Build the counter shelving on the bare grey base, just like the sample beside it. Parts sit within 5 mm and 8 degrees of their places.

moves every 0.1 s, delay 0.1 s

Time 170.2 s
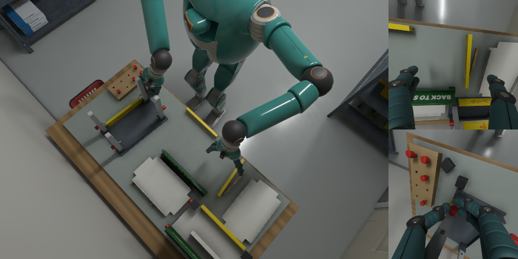C570 R454741383464593502586534461007t500486646i512509646m488513647e467643442 L534736304501599486575490435126t500575646i512426646m488426647e596669351

Rt500503499i500499500m500496499
Rt500501499i500499500m500499499
R500501500500501500500t500499500i500501501m500501500
Rt500497500i500503500m500502500
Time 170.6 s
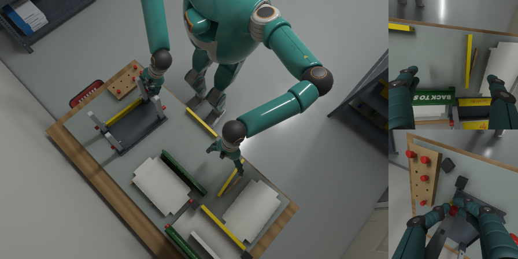C570 R455741383464593502586534461008t500486645i512508646m488514647e467643442 L534736304501599486575490435126t500575646i512426646m488426647e596669351

R500500500500500500500t500496500i500505500m500503500
Rt500495500i500505500m500505500
Rt500495500i500508501
R503497501i500507501
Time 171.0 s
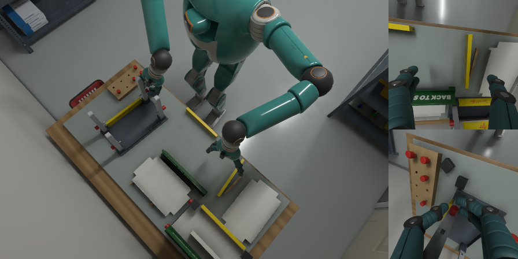C570 R455741383464593502586534461018t500481646i512514646m488518647e467643442 L534736304501599486575490435126t500575646i512426646m488426647e596669351

R506494503
R510488506
R516485506500498500500
R527489501498493499500i500501500
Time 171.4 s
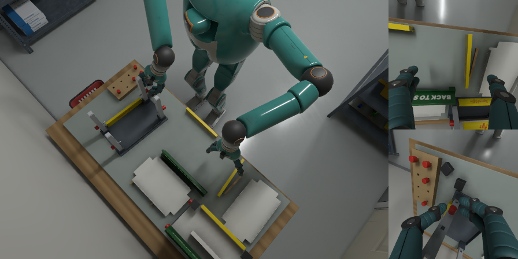C570 R459737385464593501586534462023t500479646i512519647m488519647e470639444 L534736304501599486575490435126t500575646i512426646m488426647e596669351

R538495494497486498500
R544503485496482497500
R545511478496480497500
R537515474496481498500
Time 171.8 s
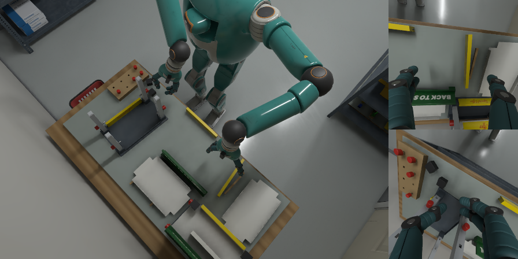C570 R477737379469594488594529483023t500479646i512519647m488520647e476638443 L534736304501599486575490435126t500575646i512426646m488426647e596669351

R528514474496483498500
R515510478497488498500
R504506483498492498500
R499503490
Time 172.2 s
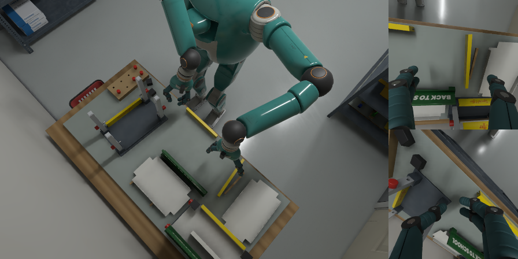C570 R485742369474594479596526500023t500479646i512519647m488520647e477644438 L534736304501599486575490435126t500575646i512426646m488426647e596669351

hold
R500500500499500500500
hold
hold
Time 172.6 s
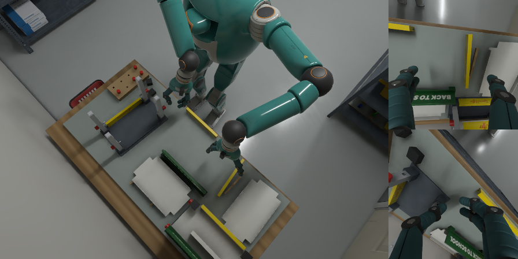C570 R485742368475594477597526500023t500479646i512519647m488520647e477645438 L534736304501599486575490435126t500575646i512426646m488426647e596669351

R499500500
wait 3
R499500499
R498500498
R497500497
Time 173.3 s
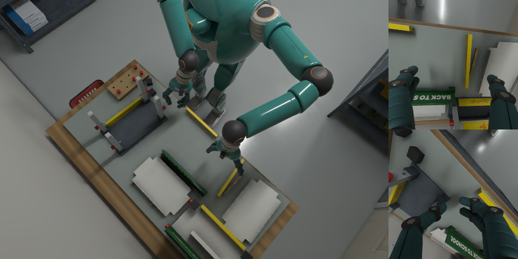C570 R484742368475594477597526500023t500479646i512519647m488520647e477645438 L534736304501599486575490435126t500575646i512426646m488426647e596669351

R497500496
R497500496499500501500
R497501496
R497500496
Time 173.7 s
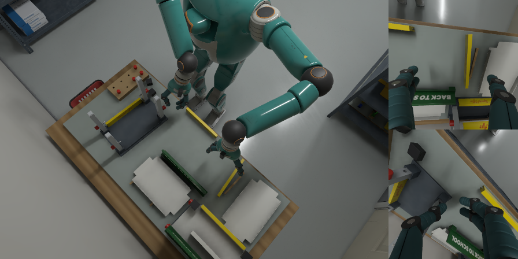C570 R483742366474594477596527500023t500479646i512519647m488520647e476646438 L534736304501599486575490435126t500575646i512426646m488426647e596669351

R496500497
R496500497
R497500497
R497500497
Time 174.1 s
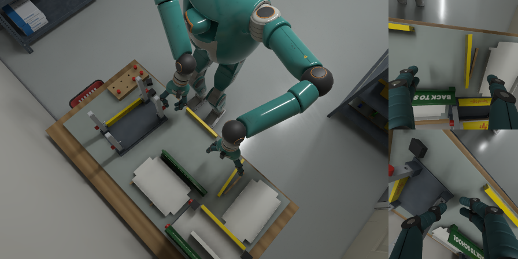C570 R481742364474594477596527500023t500479646i512519647m488520647e475647437 L534736304501599486575490435126t500575646i512426646m488426647e596669351

R497500497
R497500498
hold
R499500499
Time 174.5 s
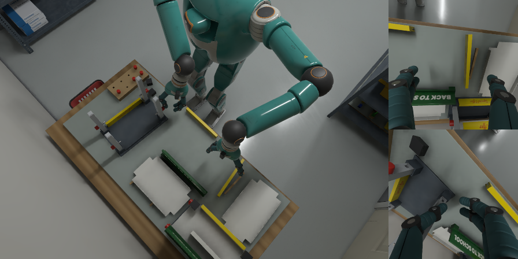C570 R480742364474594477596527500022t500481645i512519647m488520647e475647437 L534736304501599486575490435126t500575646i512426646m488426647e596669351

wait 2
Lt500502499i500498500m500498500
Rt500498501 Lt500509495i500491496m500491496
Lt500519488i500482490m500482490
Rt500497501 Lt500524483i500477485m500477485
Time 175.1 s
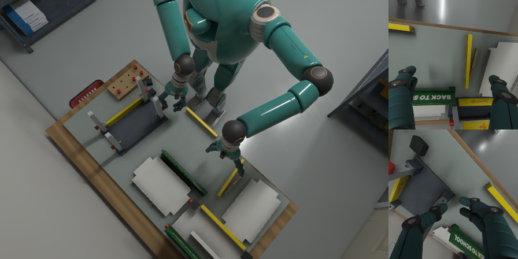C570 R480742364474594477596527500022t500481645i512519647m488520647e475647437 L534736304501599486575490435126t500584641i512417643m488417643e596669351

Lt500519484i500480486m500480486
hold
Lt500504495
Rt500496501 Lt500501499
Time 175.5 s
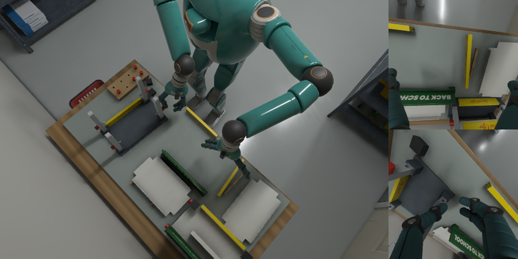C570 R480742364474594477596527500022t500480645i512519647m488520647e475647437 L534736304501599486575490435126t500602626i512398629m488398629e596669351

hold
L502496497t500492507i500510505m500510505
L506488491t500488510i500513508m500513508
Rt500496501 L513485480t500488510i500511506m500511506
L522491465t500495504i500502501m500501501
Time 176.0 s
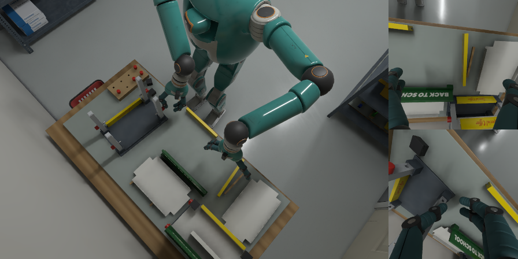C570 R480742364474594477596527500023t500480645i512519647m488520647e475647437 L537732300501599486575490435126t500592634i512409636m488409636e597669352

L529501455t500492505i500506503m500505503
Rt500496501 L532510450t500496503i500504503
R500499500 L531516450t500496503i500505504m500506504
R502496502 L530521451t500497501i500502501m500504502
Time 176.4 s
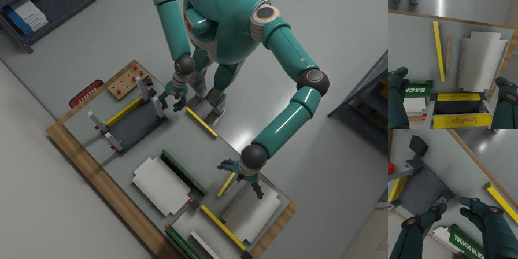C570 R480742364474594477596527500023t500479646i512519647m488520647e475647437 L550735279501599487575490435126t500586639i512414639m488414639e592673349

R506491506 L527524456t500487506i500510505m500511506
R510488509 L522526465t500498501i500503501m500502501
R509482514500502497500t500502500 L516525474t500495503i500505503m500504502
R503472521499508491500t500503499 L509522484t500507497i500496499m500496498
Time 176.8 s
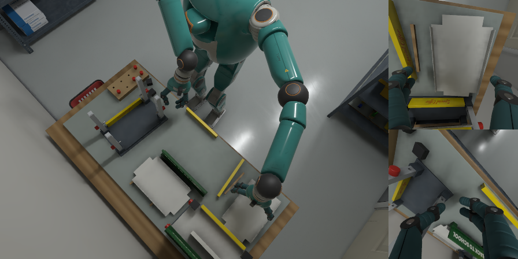C570 R484737368475594477597525499026t500477646i512519647m488520647e476642440 L560746264501599487575491435126t500580642i512419642m488419642e579684344

R492463527499515484500 L504516491
R479459530498519479500 L501508497
R468459530498521477500 Li500499499
R461460529498522477500
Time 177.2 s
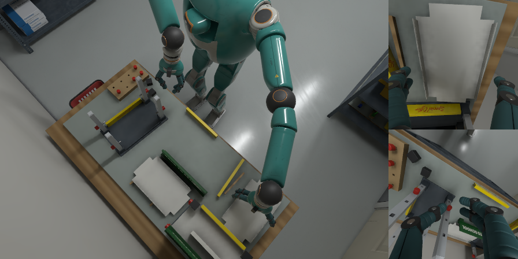C570 R476720380496597477596497473023t500479645i512520647m488520647e457630457 L561750262501599486575490435126t500585639i512416641m488416641e575688344

R459463528498522477500
R457463527498522477500
R455464527498522477500
R455466526498522477500
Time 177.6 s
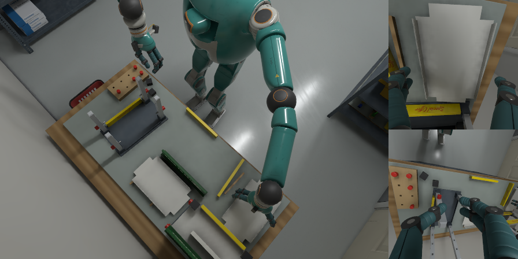C570 R459703392521593470576465445023t500479645i512520647m488520647e435630481 L561750262501599486575490435126t500586639i512416640m488416640e575688344

R455468524498521477500
R459471522498519479500
R464476518498516483500
R473482514499512489500
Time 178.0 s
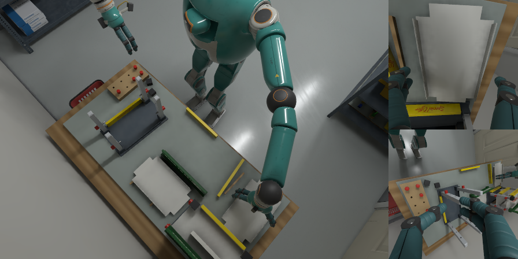C570 R441690401538582458543444430023t500479645i512520647m488520647e424635500 L561750262501599486575490435126t500586639i512416640m488416640e575688344

R482488509499507494500
R492494503500503497500
R498499500
hold
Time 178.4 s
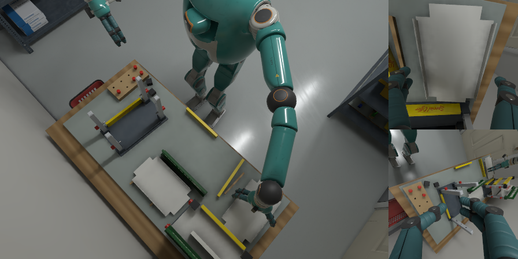C570 R437687403540579455535441427023t500479645i512520647m488520647e422637504 L561750262501599486575490435126t500586639i512416640m488416640e575688344

hold
L501506499499500500500
L501513499
L501517499
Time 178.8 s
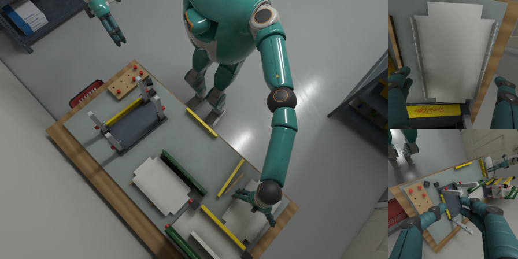C570 R437687403540580455535441427023t500479645i512520647m488520647e423637504 L562752262501599485575489435126t500586639i512416640m488416640e575689344

L501517499
L501514499
L500509500
L500504500
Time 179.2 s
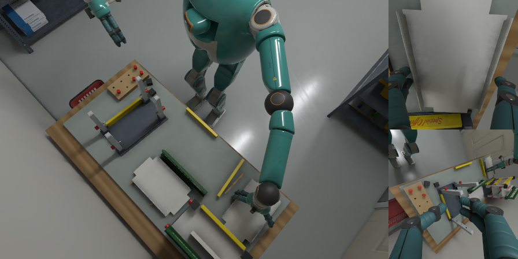C570 R437687403540580455535441427023t500479645i512520647m488520647e423637504 L562758262501599485575489435126t500586639i512416640m488416640e574693344

hold
hold
Lt500494503i500504502m500503502
Lt500487506i500512506m500511506
Li500511506m500511506
